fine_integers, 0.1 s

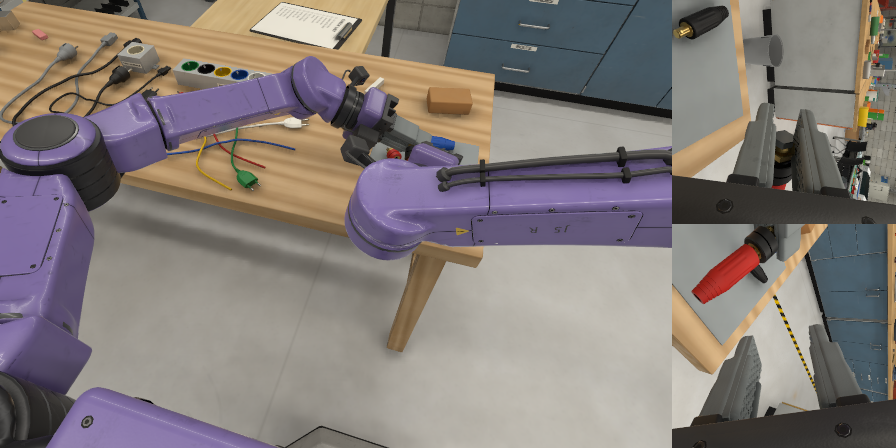R 506 -22 193, 81 -25 -53, 50 -16 85, 40. L 620 18 141, 13 -90 -43, -22 -44 87, 18. Camera 120 21 576, 56 16 -81, 28 -96 0
50640,-2191,19347,17918,13140,7371,3977,62047,1817,14147,20164,-1453,2727,1813

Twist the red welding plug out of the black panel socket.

52780,-3185,16726,20789,14783,9836,3977,61939,1834,13631,19522,-3584,5984,34
